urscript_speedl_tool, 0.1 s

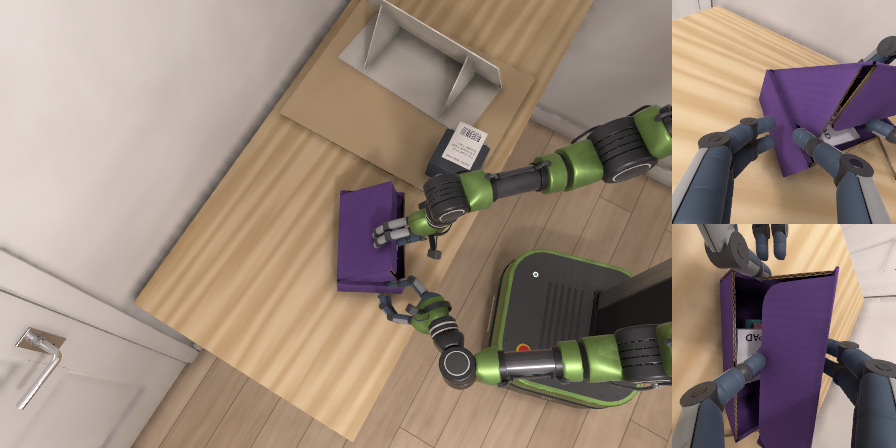R 122 1212 389, -61 78 -11, -77 -62 -13, 56, tips 0 -29 144, 12 46 146, -12 43 146. L 118 1259 279, -68 52 51, 43 -27 86, 18, tips 0 18 145, 12 -17 146, -12 -16 146. Base. Camera 2144, 0 94 33, 100 0 0

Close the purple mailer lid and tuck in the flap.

speedl(in_tool([0.004, -0.018, 0.006, 0.23, -0.01, 0.01]), a=5) # right
rq_move(178) # right
set_thumb([0.000, 0.018, 0.002]) # right
set_index([0.000, -0.017, -0.001]) # right
set_middle([0.000, -0.012, -0.001]) # right
speedl(in_tool([0.000, 0.000, 0.000, 0.00, 0.00, 0.00]), a=5) # left
rq_move(250) # left
set_thumb([0.000, 0.000, 0.000]) # left
set_index([0.000, 0.000, 0.000]) # left
set_middle([0.000, 0.000, 0.000]) # left
set_base([0.000, 0.000, 0.00])
